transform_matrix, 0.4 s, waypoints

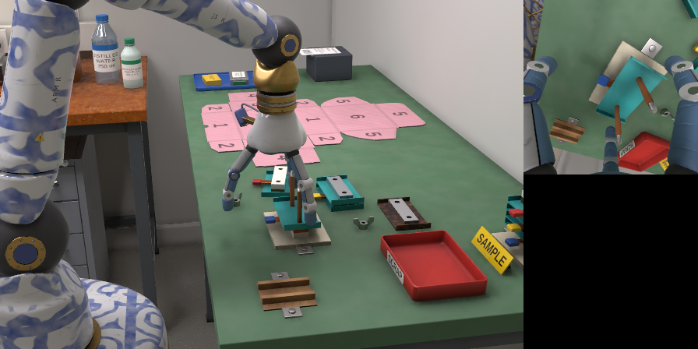R 419 143 907, 0 0 -100, 100 -1 0, 140, tips 0 -78 147, 68 39 147, -68 39 147. Base. Camera 253 -830 1362, 13 91 -38, 99 -15 -2
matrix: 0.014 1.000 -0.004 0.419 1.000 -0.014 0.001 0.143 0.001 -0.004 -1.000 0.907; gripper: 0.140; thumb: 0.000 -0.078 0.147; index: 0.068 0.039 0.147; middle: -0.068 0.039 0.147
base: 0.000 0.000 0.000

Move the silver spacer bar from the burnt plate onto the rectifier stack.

matrix: 0.004 1.000 -0.006 0.450 1.000 -0.004 0.004 0.146 0.004 -0.006 -1.000 0.979; gripper: 0.108; thumb: 0.000 -0.064 0.147; index: 0.052 0.030 0.147; middle: -0.052 0.030 0.147
base: 0.000 0.000 0.001
